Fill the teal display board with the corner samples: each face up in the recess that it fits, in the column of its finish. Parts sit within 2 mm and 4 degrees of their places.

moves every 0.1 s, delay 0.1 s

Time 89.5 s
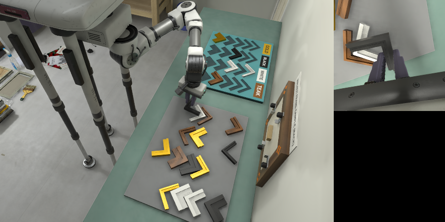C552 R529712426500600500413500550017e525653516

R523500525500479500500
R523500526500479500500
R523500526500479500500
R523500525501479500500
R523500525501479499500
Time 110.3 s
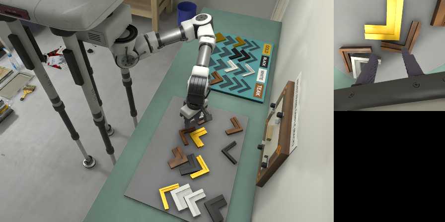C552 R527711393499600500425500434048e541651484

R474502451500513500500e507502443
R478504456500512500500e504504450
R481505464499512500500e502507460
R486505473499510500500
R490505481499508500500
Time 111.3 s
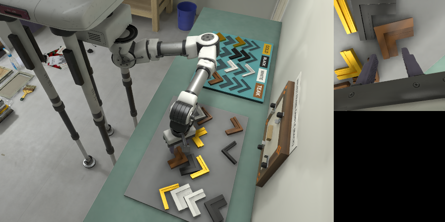C552 R513713367499600500410500457048e544653451

R501505501
R501511500
R500516500
R500517500
R500515500
R500512500
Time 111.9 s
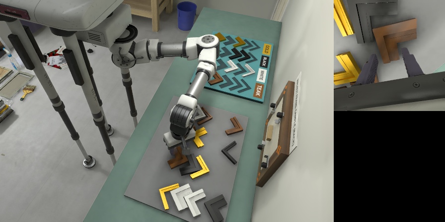C552 R513719367499600500410500457048e544656451

hold
hold
hold
R500500500500500500477
hold
hold
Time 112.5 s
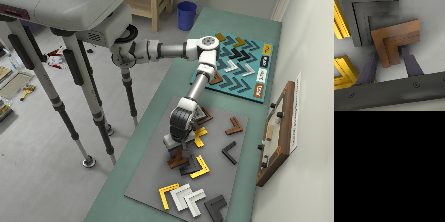C552 R513722367499600500410499457048e545657451

hold
hold
hold
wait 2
R500494500
R500487501
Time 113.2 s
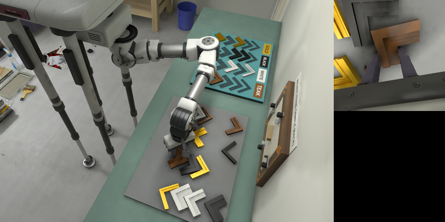C552 R513722367499600500410499457035e545657451

R503480508
R505478518
R510482534
R514489546500501500500
R517495553
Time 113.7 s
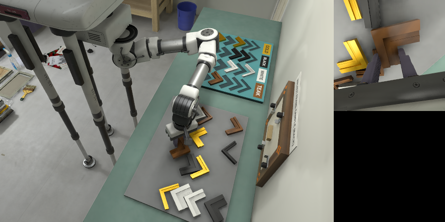C552 R516713377500600500410500457035e544653459

R517498554
R517499555e489507561
R517500555
R517500555
R517500555
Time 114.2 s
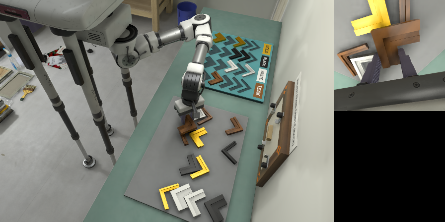C552 R525712404500600499409500458035e540655490

R516500555
R516500554
R517500554
R517500555501501500500
R517500555e460511543
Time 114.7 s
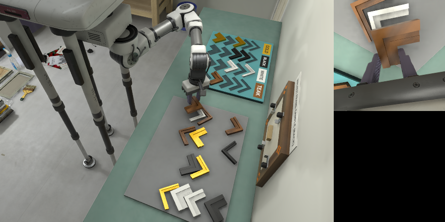C552 R533712431500600499409500458035e525658518

R517500555
R517500554500500500500
R517500555
R517500555
R517501554
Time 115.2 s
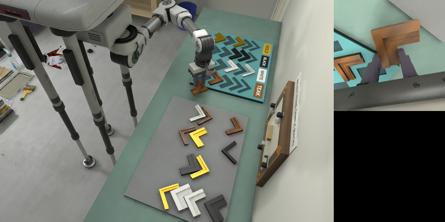C552 R541712459500600499409500459035e504663537

R516502551
R515504547500501500500
R512505540
R509507532
R506509519e490508504
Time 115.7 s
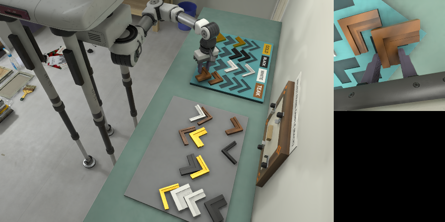C552 R549714482500600499408499460035e488666546

R503510509e497509501
R501507502
hold
hold
hold
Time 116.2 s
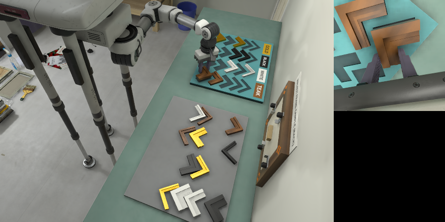C552 R550717486500600499409500460035e485669547

R500503500
R500507500501500500500
R500509500
R500508499
R500507500
R500505500
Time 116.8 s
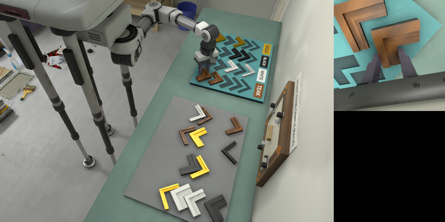C552 R550720485500600500408500460035e485670547

hold
R500502500
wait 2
R500502500500500500510
R500502500500500500507
hold
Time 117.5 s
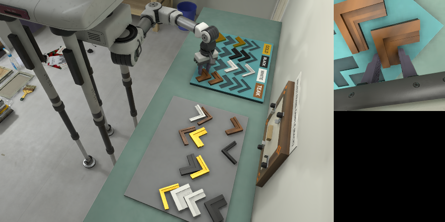C552 R550721485500600500408500460037e485671547

hold
R500497500
R500491500
R502483494
R506477484
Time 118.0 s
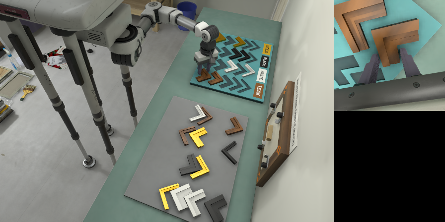C552 R550719485500600500409500460042e485670547

R511478470
R516484456500501500500
R519491446500502500493
R521496443500502500500
R520499443500502500500
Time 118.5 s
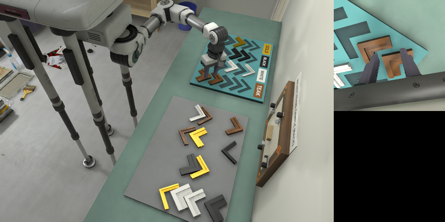C552 R557711466500600500408500461042e501664539

R520500443499502500500
R520500443499502499500
R521500443499502499500
R520500443500502499500
R520500443500502500500
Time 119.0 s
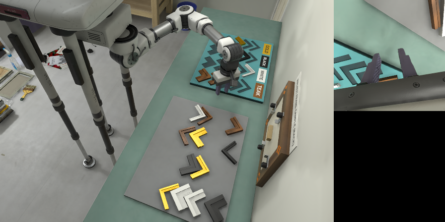C552 R567711438500600500407500464035e524661519

R520501444500502500500
R520502446499502499500
R517503452499502499500
R514504460500502499500
R511506470500502500500
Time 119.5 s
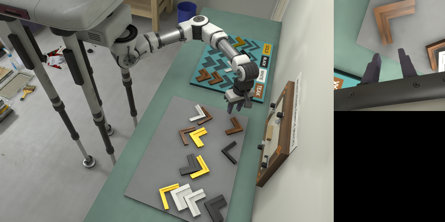C552 R576712411499600500405499467035e539660495

R508506479
R505504488e504505488
Re501505497
hold
hold
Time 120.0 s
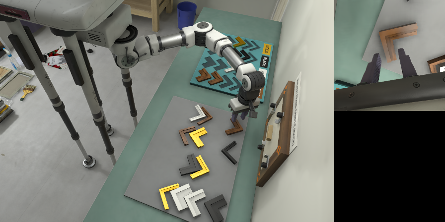C552 R579714404499600500405499469035e542661485

R500500500
R500501500
R500505500
R500511500
R500515500500501500500
R500517500
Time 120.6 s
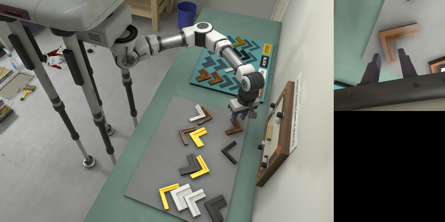C552 R579715404499600500405499469035e543662485

R500515501
R500512500
R501506500
hold
hold
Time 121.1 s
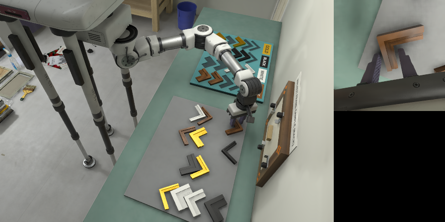C552 R579722404499600500405499470035e543666485

R499500500500500500477
hold
R500500500
hold
hold
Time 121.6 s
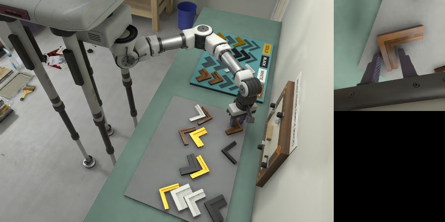C552 R579722404499600500405499470033e543666485

hold
hold
hold
R500494500
R500487502
R500479510
